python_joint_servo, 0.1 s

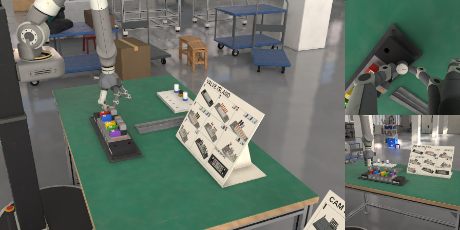R joints 26 32 0 143 -4 7 -59, 343 -135 75, -1 0 -100, 83 56 0, 30, tips 0 -29 175, 30 121 160, 0 24 177, -30 119 162. Torso joints 866. Base. Camera -183 -1741 809, 43 80 -42, 88 -47 0
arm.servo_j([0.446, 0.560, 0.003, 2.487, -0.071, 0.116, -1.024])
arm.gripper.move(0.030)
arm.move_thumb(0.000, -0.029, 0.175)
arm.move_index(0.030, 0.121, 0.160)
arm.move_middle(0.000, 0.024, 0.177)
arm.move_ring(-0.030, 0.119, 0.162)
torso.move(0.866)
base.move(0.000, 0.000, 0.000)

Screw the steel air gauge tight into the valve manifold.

arm.gripper.move(0.013)
arm.move_thumb(0.000, -0.012, 0.170)
arm.move_index(0.030, 0.114, 0.165)
arm.move_middle(0.000, 0.000, 0.167)
arm.move_ring(-0.030, 0.114, 0.166)
